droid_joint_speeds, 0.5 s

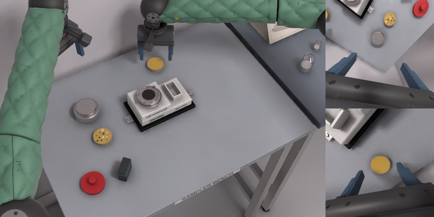R joints 98 10 -104 64 -78 82 -97, 948 75 54, 0 0 -100, 50 87 -1, 81. L joints 105 47 -94 80 99 -98 57, 899 379 234, 0 0 -100, -40 92 0, 110. Torso joints 564. Camera 116 528 1135, 49 -28 -83, -49 -87 1

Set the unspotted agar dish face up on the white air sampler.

[-0.03, 0.00, -0.02, -0.01, -0.01, -0.05, 0.28, 0.26, 0.00, 0.00, 0.00, 0.00, 0.00, 0.00, 0.00, 0.00, 0.000]
